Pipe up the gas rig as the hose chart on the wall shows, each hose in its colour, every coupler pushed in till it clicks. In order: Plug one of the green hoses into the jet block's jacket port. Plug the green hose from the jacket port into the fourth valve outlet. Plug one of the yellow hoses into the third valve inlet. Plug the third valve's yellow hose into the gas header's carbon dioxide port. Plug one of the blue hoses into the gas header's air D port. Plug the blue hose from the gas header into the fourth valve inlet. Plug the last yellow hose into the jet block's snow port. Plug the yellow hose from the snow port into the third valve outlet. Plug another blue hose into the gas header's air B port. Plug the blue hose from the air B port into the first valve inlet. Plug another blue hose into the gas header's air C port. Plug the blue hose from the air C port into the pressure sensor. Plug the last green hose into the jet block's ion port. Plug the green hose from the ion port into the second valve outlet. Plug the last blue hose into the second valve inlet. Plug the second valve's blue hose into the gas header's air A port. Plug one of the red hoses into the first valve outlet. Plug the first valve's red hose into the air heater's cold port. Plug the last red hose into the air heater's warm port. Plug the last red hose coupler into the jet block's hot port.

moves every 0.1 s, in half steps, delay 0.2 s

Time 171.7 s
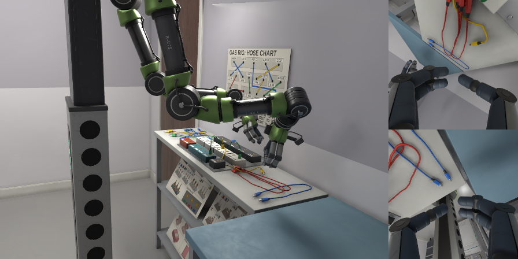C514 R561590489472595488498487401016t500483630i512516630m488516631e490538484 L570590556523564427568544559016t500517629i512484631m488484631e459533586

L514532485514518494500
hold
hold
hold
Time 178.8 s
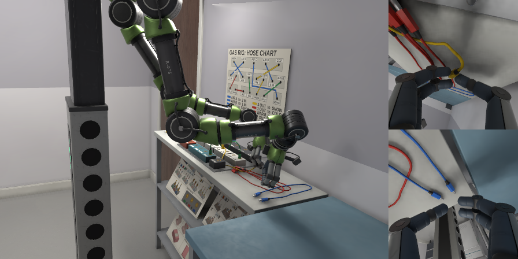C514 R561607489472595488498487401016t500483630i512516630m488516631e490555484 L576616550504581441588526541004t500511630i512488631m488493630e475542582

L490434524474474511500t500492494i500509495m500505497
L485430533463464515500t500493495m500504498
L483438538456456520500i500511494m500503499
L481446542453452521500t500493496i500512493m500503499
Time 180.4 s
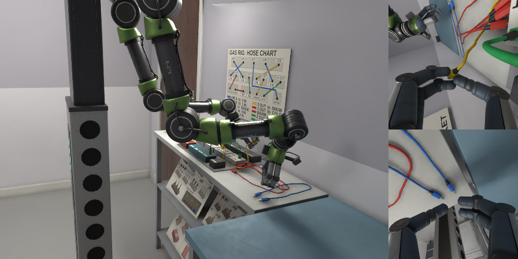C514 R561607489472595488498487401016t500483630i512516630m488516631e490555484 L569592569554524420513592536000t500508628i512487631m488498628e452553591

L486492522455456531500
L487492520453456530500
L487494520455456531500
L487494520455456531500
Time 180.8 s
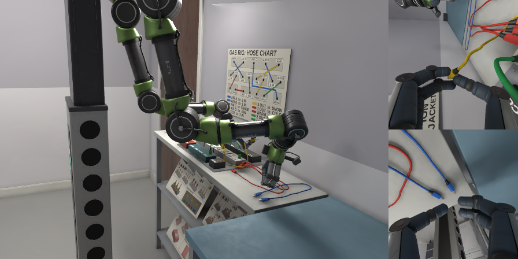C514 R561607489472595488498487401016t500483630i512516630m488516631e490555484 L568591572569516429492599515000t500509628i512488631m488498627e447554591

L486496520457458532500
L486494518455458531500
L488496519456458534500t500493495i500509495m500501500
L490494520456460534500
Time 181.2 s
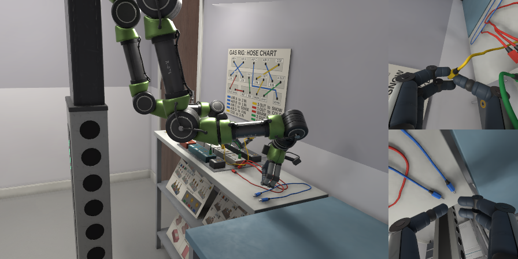C514 R561607489472595488498487401016t500483630i512516630m488516631e490555484 L566590576582514445474596486000t500509628i512488631m488498627e442556590

L488496519455460535500
L488496519454462537500
L490498520454462537500
L490498520456462538500t500493496i500511495
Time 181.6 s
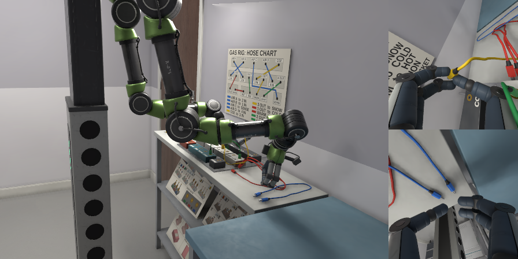C514 R561607489472595488498487401016t500483630i512516630m488516631e490555484 L565590580591520463463580452000t500508627i512487631m488498627e437556589

L490498520456462538500t500491495i500512494m500503499
L490498520455464540500t500489493i500514493m500504498
L492500521454466542500t500488492i500515492m500505497
L493502519454468542500t500486490i500517490m500507496
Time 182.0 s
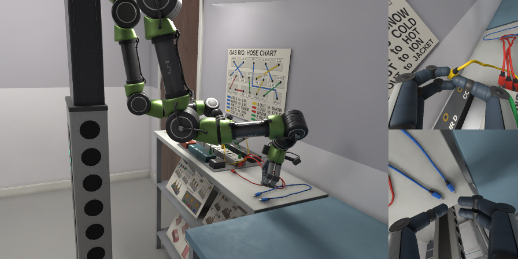C514 R561607489472595488498487401016t500483630i512516630m488516631e490555484 L564590583592532476461555426000t500507627i512487632m488499627e436557589

L494504520456468543500t500486489i500519488m500508495
L494508520456468543500
L494512520455470544500t500486490
L494518520455470544500
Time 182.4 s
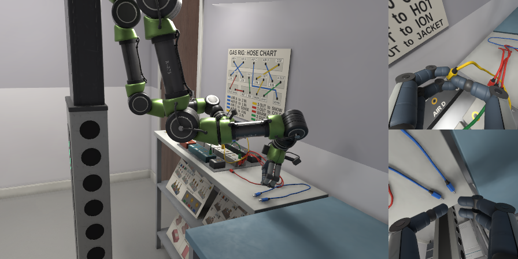C514 R561607489472595488498487401016t500483630i512516630m488516631e490555484 L563591586587547482465529411000t500505626i512487632m488500626e437556589

L497526519454472546500
L500536518457474545500
L504544513462478539500
L504546509470484532500
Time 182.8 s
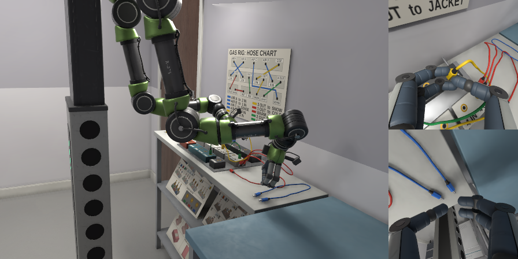C514 R561607489472595488498487401016t500483630i512516630m488516631e490555484 L562595589575563481478497403000t500505626i512487632m488501626e441556591

L503532504481490520500
L499518502
Lt500489493i500517491m500504498
Lt500492496i500514493m500501500
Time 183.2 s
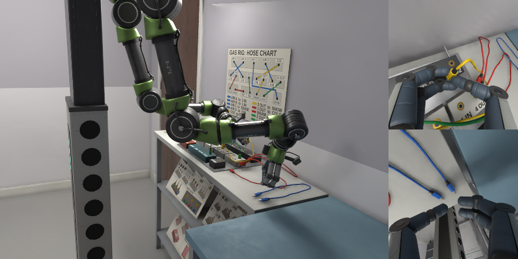C514 R561608489472595488498487401016t500483630i512516630m488516631e490555484 L563602590566572476489478403000t500505626i512487632m488501626e447554593

Lt500495498i500512494m500499501
hold
hold
hold
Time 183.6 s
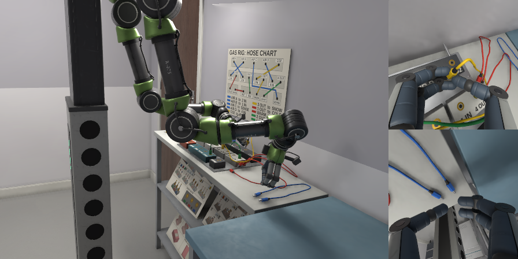C514 R561607489472595488498487401016t500483630i512516630m488516631e490555484 L563602590565572476489478403000t500506627i512487633m488499628e447554594

L498498499
hold
hold
hold
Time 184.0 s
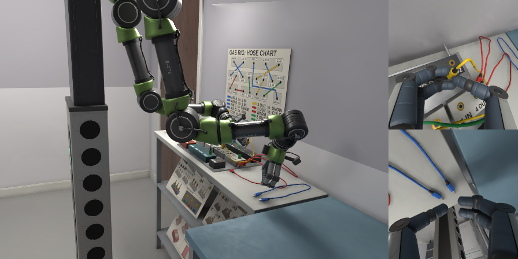C514 R561607489472595488498487401016t500483630i512516630m488516631e490555484 L563602590565572476489478403000t500506627i512487633m488499628e447554594

hold
hold
hold
hold
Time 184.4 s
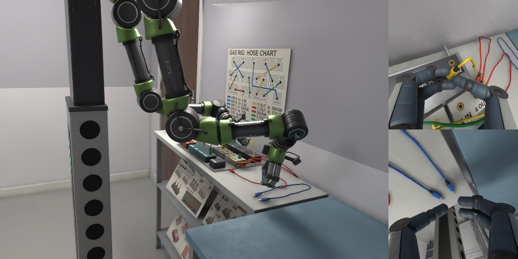C514 R561607489472595488498487401016t500483630i512516630m488516631e490555484 L563602590565572476489478403000t500506627i512487633m488499628e447554594

hold
hold
Lt500493495i500511494
hold
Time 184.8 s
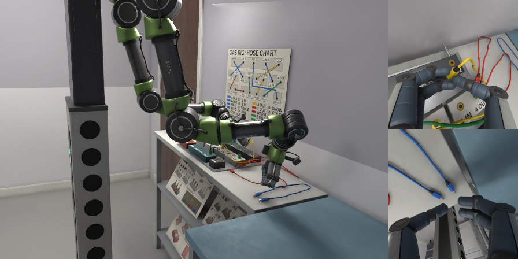C514 R561607489472595488498487401016t500483630i512516630m488516631e490555484 L563602590565572476489478403000t500506627i512487633m488499628e447554594

hold
hold
L518502496
L537508490498498499500
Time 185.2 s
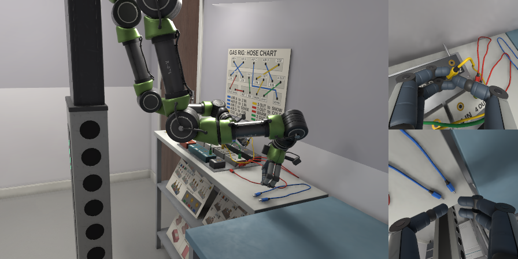C514 R561607489472595488498487401016t500483630i512516630m488516631e490555484 L563602590565572476489478403000t500506627i512487633m488499628e447554594

L553514484
L555520481497498501500
L544524484497498501500t500492495m500502499
L530526486t500491493i500513493m500503498
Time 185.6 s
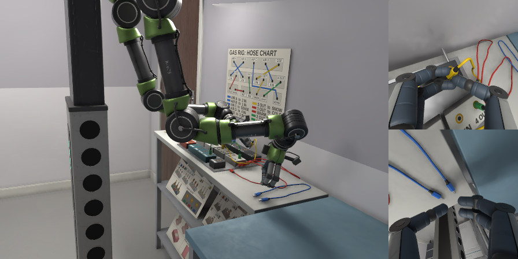C514 R561607489472595488498487401016t500483630i512516630m488516631e490555484 L569604589566572476490477403000t500506627i512487633m488499628e452553594

L516522490t500489492i500515492m500505497
L505518494500498500500t500492495i500512494m500502499
L499514497t500494496i500511495m500501500
L498512499
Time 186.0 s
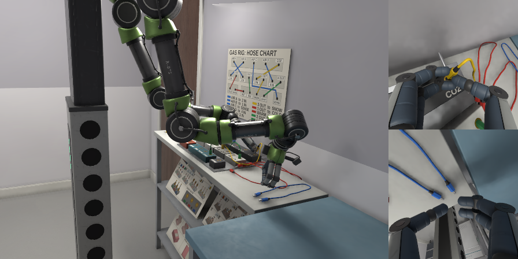C514 R561607489472595488498487401016t500483630i512516630m488516631e490555484 L575608586565572476491476403000t500506627i512487633m488500627e458550595

L496508498
L496508500
L490506502t500491494i500512494m500502499
L487506504t500489492i500513493m500504497
